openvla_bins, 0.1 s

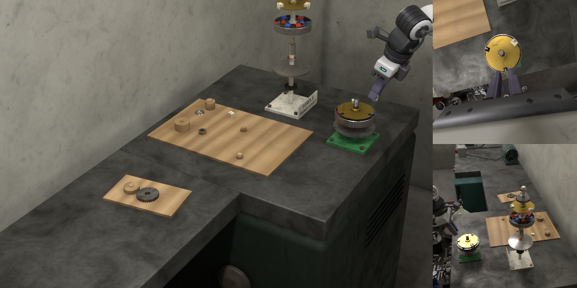R 411 -132 1782, -25 69 68, 59 -44 67, 15. Base. Camera 1856, -3 -85 -52

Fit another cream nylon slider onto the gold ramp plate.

128 134 132 128 128 128 22 128 128 128
